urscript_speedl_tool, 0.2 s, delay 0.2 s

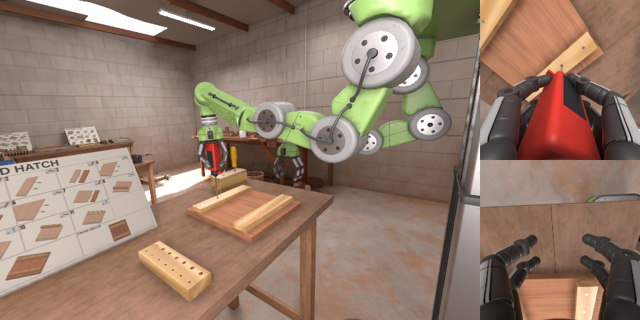R 202 291 940, 0 100 0, 74 0 -67, 63, tips 19 -39 146, 18 40 146, -18 39 146, -18 -39 146. L -108 187 813, 4 100 4, -99 4 -9, 17, tips 22 15 144, 18 -18 145, -18 -16 145, -18 18 145. Base. Camera 364, -1 21 98, 100 6 0

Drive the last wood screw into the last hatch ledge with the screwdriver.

speedl(in_tool([0.000, 0.000, 0.000, 0.00, 0.00, 0.00]), a=5) # right
rq_move(126) # right
set_thumb([0.000, 0.000, 0.000]) # right
set_index([0.000, 0.000, 0.000]) # right
set_middle([0.000, 0.000, 0.000]) # right
set_ring([0.000, 0.000, 0.000]) # right
speedl(in_tool([0.001, 0.002, 0.003, 0.00, 0.00, 0.00]), a=5) # left
rq_move(250) # left
set_thumb([0.000, 0.000, 0.000]) # left
set_index([0.000, 0.000, 0.000]) # left
set_middle([0.000, 0.000, 0.000]) # left
set_ring([0.000, 0.000, 0.000]) # left
set_base([0.000, 0.000, 0.00])
